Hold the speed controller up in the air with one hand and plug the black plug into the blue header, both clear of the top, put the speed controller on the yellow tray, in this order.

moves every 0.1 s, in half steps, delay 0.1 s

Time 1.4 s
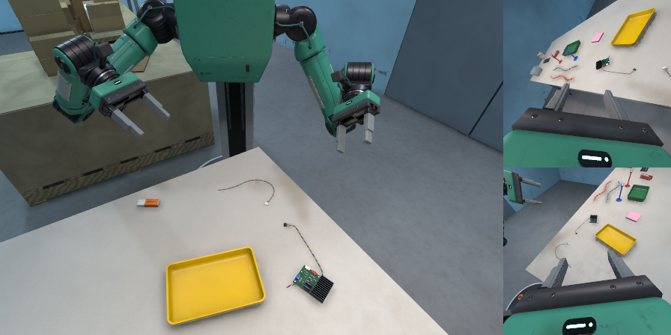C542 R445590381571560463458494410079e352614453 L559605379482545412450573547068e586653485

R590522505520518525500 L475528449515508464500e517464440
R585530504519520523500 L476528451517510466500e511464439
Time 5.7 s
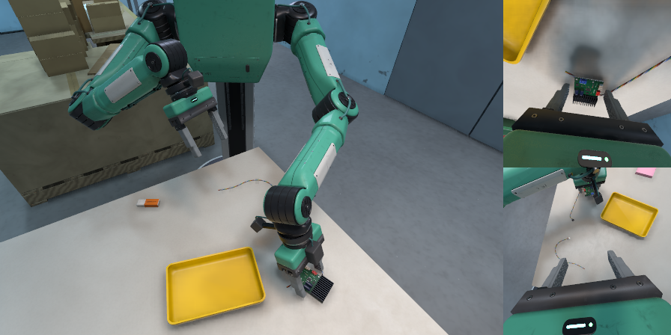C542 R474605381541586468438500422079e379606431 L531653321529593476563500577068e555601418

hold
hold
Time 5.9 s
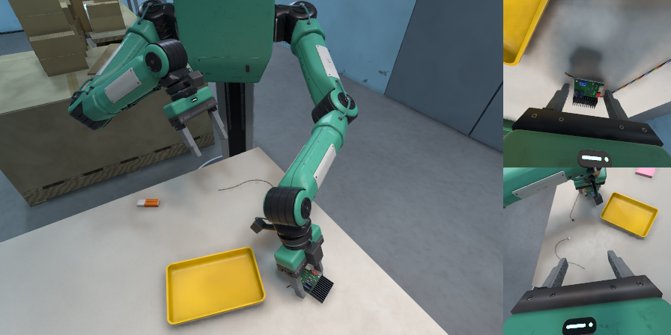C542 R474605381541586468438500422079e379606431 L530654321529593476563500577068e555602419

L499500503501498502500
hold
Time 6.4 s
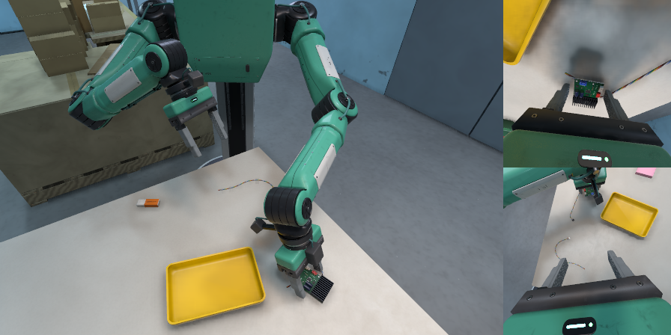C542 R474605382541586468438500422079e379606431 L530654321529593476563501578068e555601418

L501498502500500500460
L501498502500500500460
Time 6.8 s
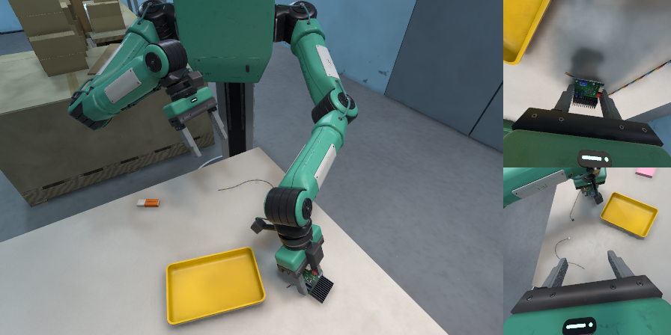C542 R474605381541586468438500422079e379606431 L530654321528593476563501578050e555601418

L499498503499500498490
L499498503500500500490
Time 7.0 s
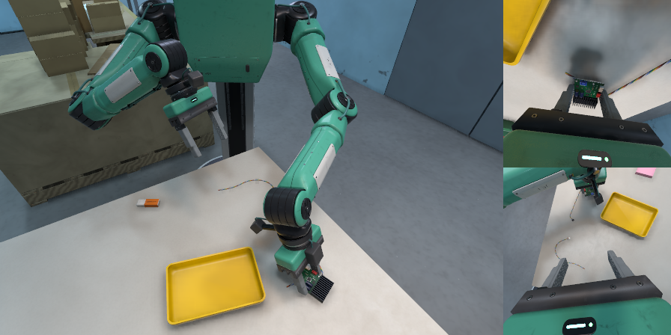C542 R474605381541586468438500422079e379606431 L530654321529593476563500578050e555601418

hold
hold
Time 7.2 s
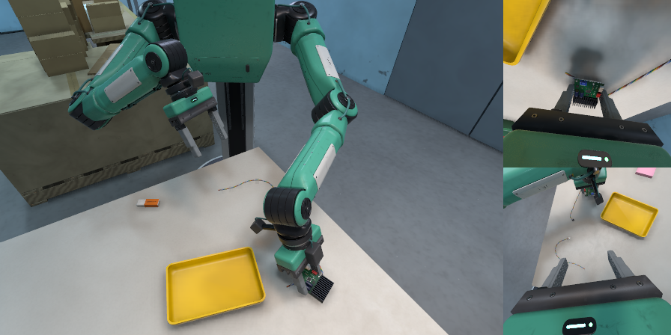C542 R474605381541586468438500422079e379606431 L530654321529593477563500578050e555601418

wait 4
L499480503
L499462503498498501500
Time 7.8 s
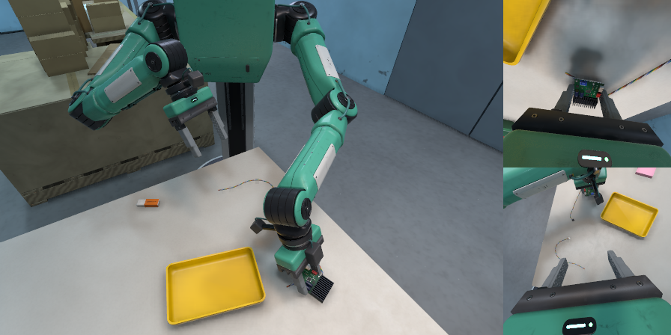C542 R474605381541586468438500421079e379606431 L530654321529593477563500578050e555601418

L500454504497488507500
L497460507497476511500
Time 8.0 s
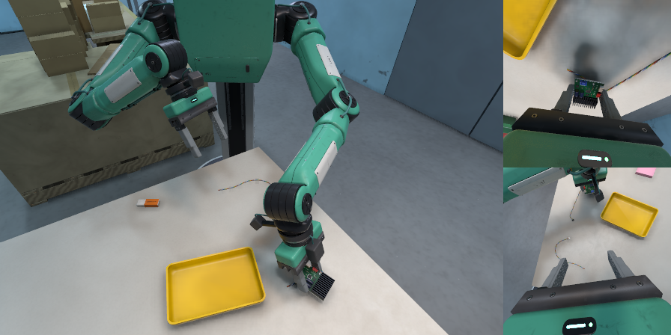C542 R474605381541586468438500422079e379606431 L530650321529593476562501579050e555600418

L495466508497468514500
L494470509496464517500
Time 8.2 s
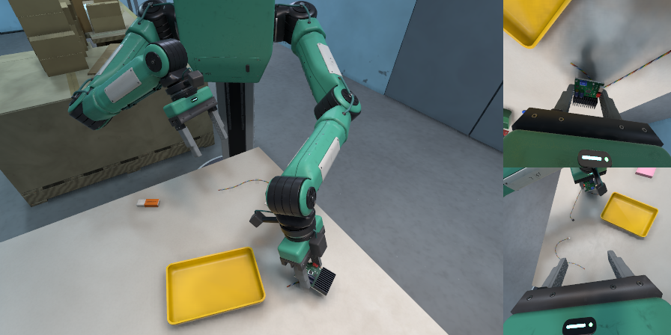C542 R474605382541586468438500422079e379606431 L530646321527594478553504584050e556599418

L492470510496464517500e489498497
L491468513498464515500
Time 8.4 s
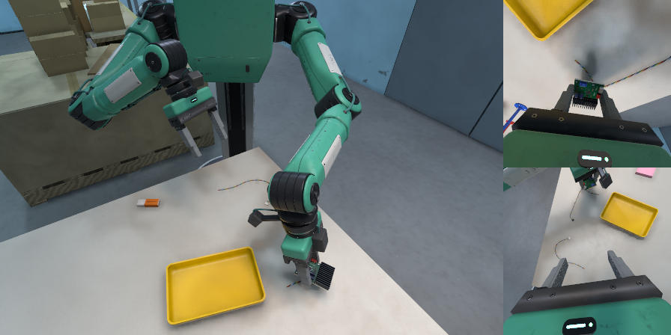C542 R474605381541586468438500422079e379606431 L529643322523595481541508591050e556598417

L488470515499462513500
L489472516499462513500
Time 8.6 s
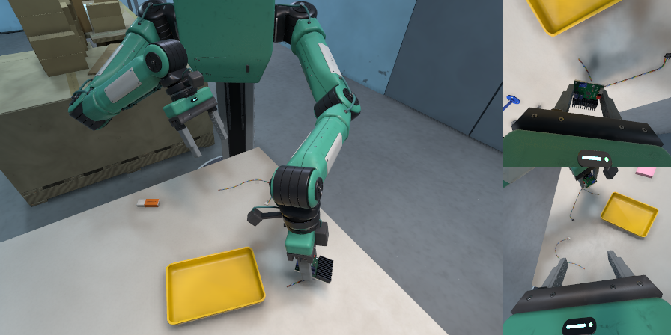C542 R474605381541586468438500422079e379606431 L528640323521596483529511595050e556598417

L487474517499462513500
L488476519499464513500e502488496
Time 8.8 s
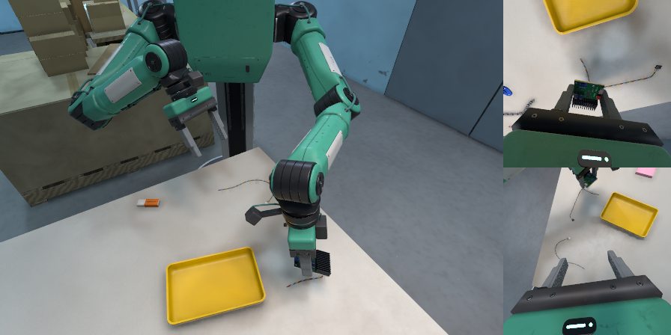C542 R474605381541586468438500422079e379606431 L527638325518597485515512598050e555597417

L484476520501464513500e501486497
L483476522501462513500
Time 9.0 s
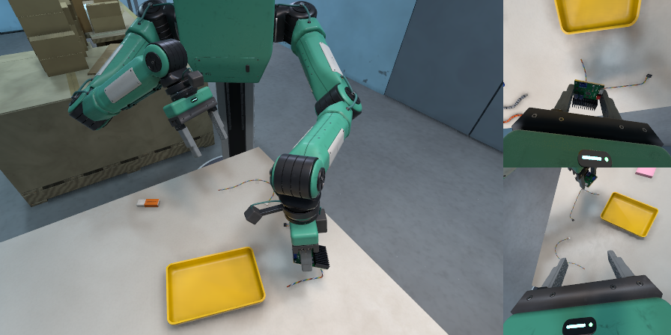C542 R474605381541586468438500421079e379606431 L526636326516598487501513599050e556597417

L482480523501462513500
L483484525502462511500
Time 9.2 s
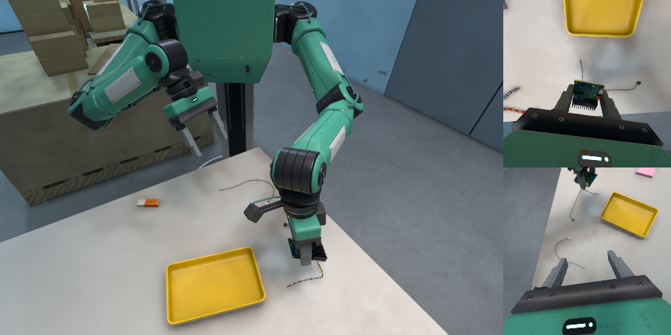C542 R474605381541586468438500422079e379606431 L524633328512599490486512598050e557596417

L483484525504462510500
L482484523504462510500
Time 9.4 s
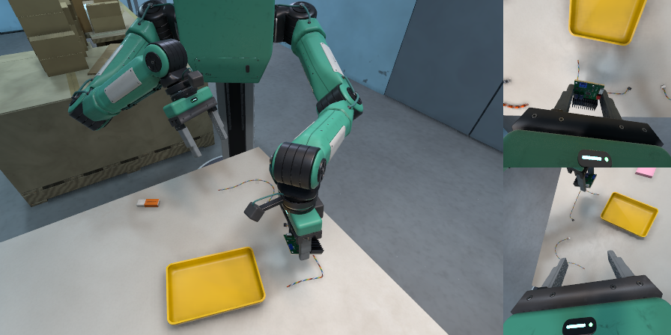C542 R474605381541586468438500422079e379606431 L522632331509599492472510596050e557597417

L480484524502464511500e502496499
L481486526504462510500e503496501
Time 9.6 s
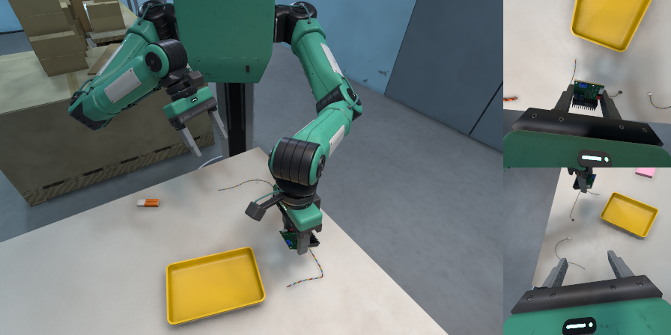C542 R474605381541586468438500422079e379606431 L520630333507600495459508591050e557598417

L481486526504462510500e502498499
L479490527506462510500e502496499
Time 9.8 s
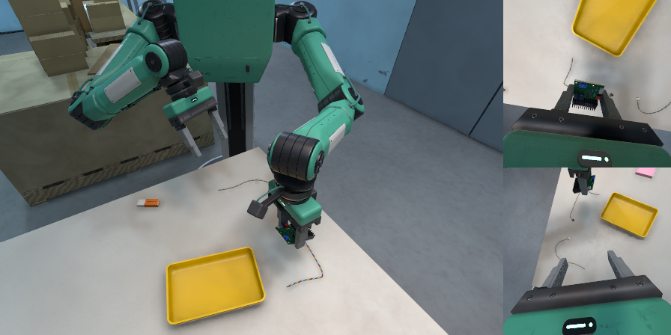C542 R474605381541586468438500421079e379606431 L518629335504600496447505585050e558597418

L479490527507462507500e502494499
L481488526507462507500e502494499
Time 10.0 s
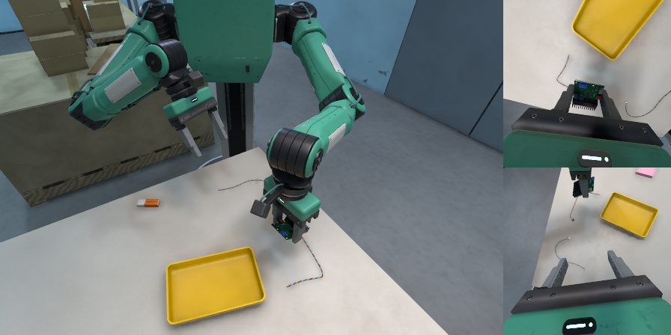C542 R474605381541586468438500421079e379606431 L516629338501600499436501576050e559598418

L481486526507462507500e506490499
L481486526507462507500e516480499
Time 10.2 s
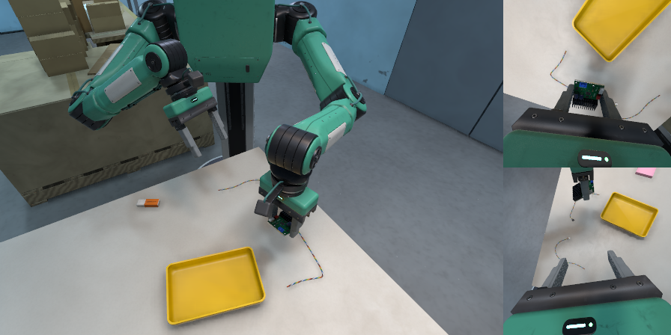C542 R474605381541586468438500421079e379606431 L514628341498600501426498567050e560597418

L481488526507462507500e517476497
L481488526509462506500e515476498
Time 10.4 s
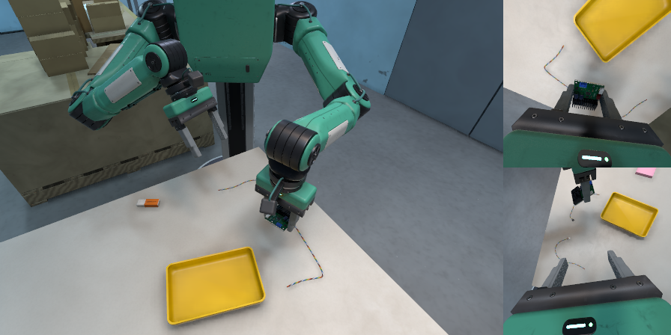C542 R474605381541586468438500422079e379606431 L512626343495600503417494556050e562596418

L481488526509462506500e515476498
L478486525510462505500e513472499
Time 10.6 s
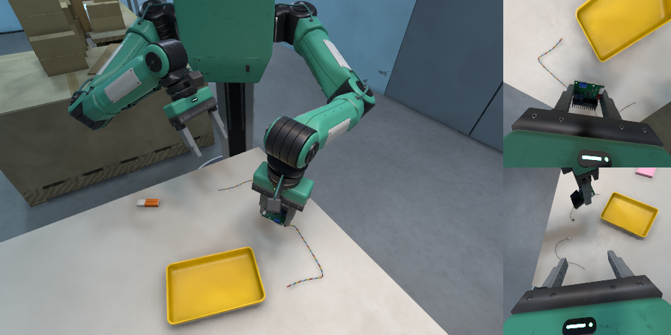C542 R474605381541586468438500422079e379606431 L510625346492600506410491544050e564593418

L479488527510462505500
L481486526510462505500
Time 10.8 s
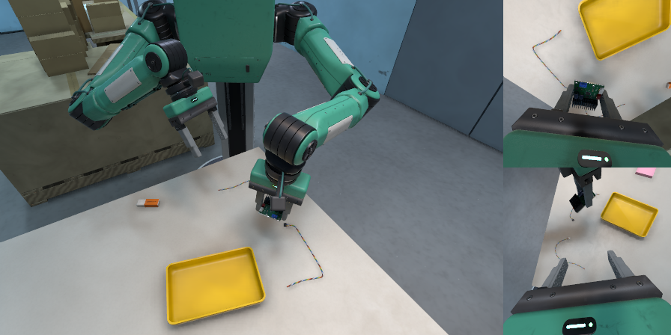C542 R474605381541586468438500422079e379606431 L508624348490599508406488530050e566591418

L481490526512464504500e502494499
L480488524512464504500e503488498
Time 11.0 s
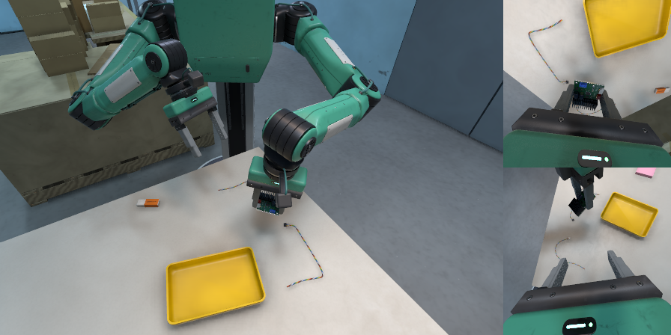C542 R474605381541586468438500421079e379606431 L506623351486599510403485517050e567591418

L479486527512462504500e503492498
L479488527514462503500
